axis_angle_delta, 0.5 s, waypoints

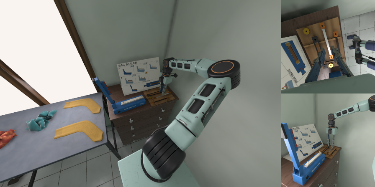R 462 -341 82, 1 0 -100, -100 6 -1, 26. Base. Camera -7 100 687, 63 -30 -72, -43 -90 0

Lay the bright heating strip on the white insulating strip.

position: 0.0 0.2 -5.0; rotation: -0.99 0.07 -0.11 4.7
